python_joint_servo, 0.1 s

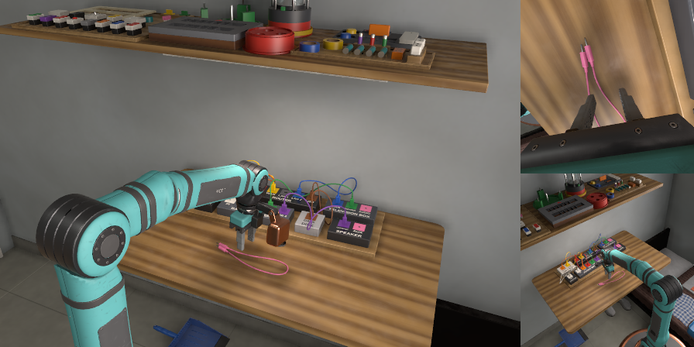R joints -6 -4 114 4 70 93, 595 71 46, 0 7 -100, 100 3 0, 43. Base. Camera -248 -594 864, 71 52 -48, 59 -81 1
arm.servo_j([-0.103, -0.068, 1.988, 0.076, 1.215, 1.618])
arm.gripper.move(0.043)
base.move(0.000, 0.000, 0.000)

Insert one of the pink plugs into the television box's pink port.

arm.servo_j([-0.113, -0.056, 2.033, 0.074, 1.156, 1.625])
